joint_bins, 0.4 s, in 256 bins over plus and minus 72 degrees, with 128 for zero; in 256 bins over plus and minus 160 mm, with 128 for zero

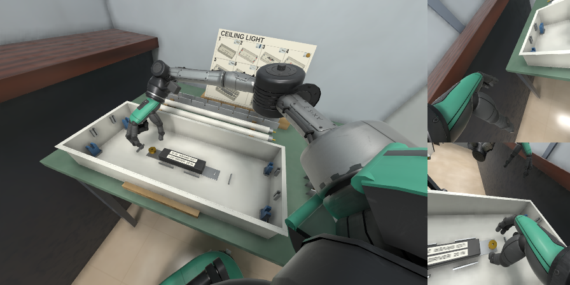R joints 101 28 -101 64 137 -76 -63, 539 -69 64, -27 -1 -96, -9 100 2, 54, tips 15 14 124, 23 82 125, 6 84 125, -10 40 66, -21 39 60. L joints 29 45 3 132 45 -104 27, 461 285 141, 0 0 -100, -100 0 0, 96, tips 15 12 123, 21 -106 124, 4 -106 125, -13 -107 122, -28 -104 102. Torso joints 199. Base. Head -32 37. Camera 152 -45 427, 56 -42 -72, -52 -85 9

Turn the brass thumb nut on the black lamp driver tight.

129 119 129 120 124 111 85 85 129 137 127 128 121 127 128 121 127 128 128 127 128 128 127 128 128 128 128 128 128 128 255 128 128 128 128 128 128 128 128 128 128 128 128 128 128 128 128 128 128 128 128 128
